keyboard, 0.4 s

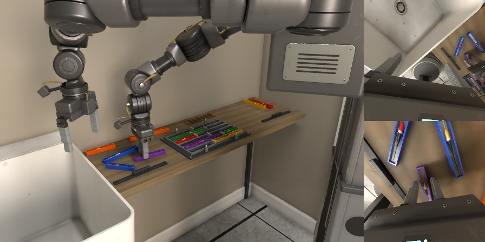R -159 578 1002, 0 100 0, -47 0 88, 31. L -282 372 739, 0 100 0, 33 0 94, 110. Base. Camera 597, -1 41 91, 100 2 0

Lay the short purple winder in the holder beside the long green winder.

R> f2 x18
